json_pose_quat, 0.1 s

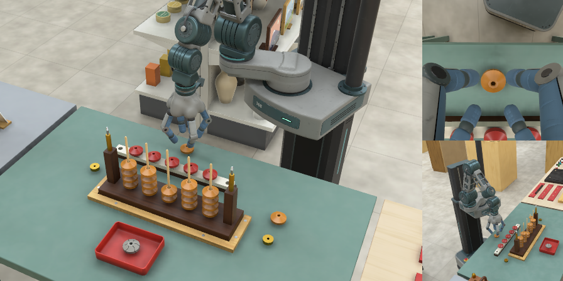R 411 -95 63, 0 0 -100, 43 90 0, 54, tips 0 -36 157, 37 0 158, 0 36 158, -36 0 158. Base. Camera 1262 828 1044, -56 -54 -62, -70 71 1
{"arm": {"position": [0.411, -0.095, 0.063], "rotation": [0.000, 0.220, 0.976, 0.000], "gripper": 0.054, "thumb": [0.000, -0.036, 0.157], "index": [0.037, 0.000, 0.158], "middle": [0.000, 0.036, 0.158], "ring": [-0.036, 0.000, 0.158]}, "base": [0.000, 0.000, 0.000]}

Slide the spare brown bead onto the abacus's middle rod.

{"arm": {"position": [0.411, -0.094, 0.056], "gripper": 0.053}}
